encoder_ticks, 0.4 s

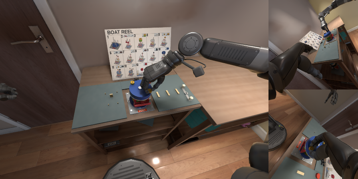R joints 123 60 -106 113 126 -60 -46, 421 -168 130, 5 0 -100, -1 100 0, 10, tips 15 35 123, 24 62 125, 7 59 125, -9 40 58, -21 40 53. L joints 89 100 -73 108 154 -62 -69, 388 345 187, 21 -45 -86, -37 78 -50, 96, tips 15 12 123, 21 -106 124, 4 -106 125, -13 -107 122, -28 -104 102. Torso joints 184. Base. Head -13 40. Camera 154 -18 464, 63 -17 -75, -22 -97 4
3444,2733,843,3337,3483,1364,1521,10,15,35,123,24,62,125,7,59,125,-9,40,58,-21,40,53,3063,3181,1222,3281,3795,1344,1268,96,15,12,123,21,-106,124,4,-106,125,-13,-107,122,-28,-104,102,184,0,0,2048,1900,2503

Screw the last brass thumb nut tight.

3624,2781,689,3523,3134,1513,2215,0,18,53,116,22,52,122,6,49,120,-10,42,56,-21,42,51,3067,3183,1229,3282,3795,1340,1275,96,15,12,123,21,-106,124,4,-106,125,-13,-107,122,-28,-104,102,181,0,0,2048,1898,2502
